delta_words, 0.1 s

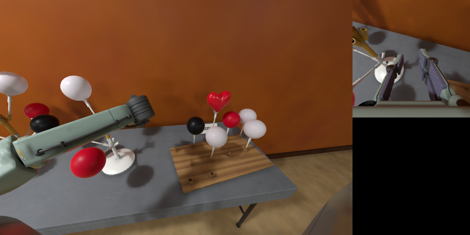R -197 313 494, -36 60 72, 89 0 45, 34. Base. Camera 642, 0 52 85, 100 0 0

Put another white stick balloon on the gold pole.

R right 44 down 38 away 1 tipnear 1 cw 3 tipleft 2 B500500500
